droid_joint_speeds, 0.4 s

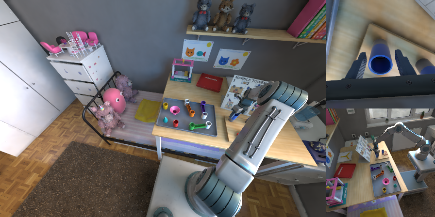R joints 28 55 8 78 -9 48 -50, 623 -248 82, -1 -1 -100, 54 -84 0, 55. Torso joints 528. Base. Camera -3 169 783, 61 16 -77, 25 -97 0

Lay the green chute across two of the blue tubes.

[-0.02, -0.28, 0.01, 0.11, 0.04, 0.17, 0.06, 0.50, 0.000, 0.000, 0.000, 0.000]
